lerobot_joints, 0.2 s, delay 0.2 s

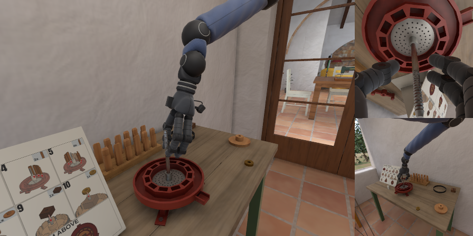R joints 78 67 -110 121 -43 -18 4, 602 -310 167, 23 29 -93, -64 76 8, 45, tips 0 -34 177, 15 33 178, -15 33 178. Torso joints 916. Base. Camera 427 132 418, 30 -90 -31, -95 -30 -5
{"j1.pos": 78.1, "j2.pos": 67.3, "j3.pos": -109.8, "j4.pos": 121.3, "j5.pos": -42.6, "j6.pos": -18.0, "j7.pos": 3.6, "grip.pos": 29, "thumb_x.pos": 0.0, "thumb_y.pos": -34.5, "thumb_z.pos": 176.8, "index_x.pos": 15.2, "index_y.pos": 32.7, "index_z.pos": 178.1, "middle_x.pos": -15.2, "middle_y.pos": 32.9, "middle_z.pos": 178.1, "t1.pos": 916.5, "forward.pos": 0.0, "left.pos": 0.0, "turn_left.pos": 0.0}

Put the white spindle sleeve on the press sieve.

{"j1.pos": 77.2, "j2.pos": 51.9, "j3.pos": -105.9, "j4.pos": 116.5, "j5.pos": -55.9, "j6.pos": -20.6, "j7.pos": 18.0, "grip.pos": 30, "thumb_x.pos": 0.0, "thumb_y.pos": -34.5, "thumb_z.pos": 177.0, "index_x.pos": 15.2, "index_y.pos": 33.8, "index_z.pos": 178.0, "middle_x.pos": -15.2, "middle_y.pos": 32.7, "middle_z.pos": 177.4, "t1.pos": 916.7, "forward.pos": 0.0, "left.pos": -0.1, "turn_left.pos": -0.1}
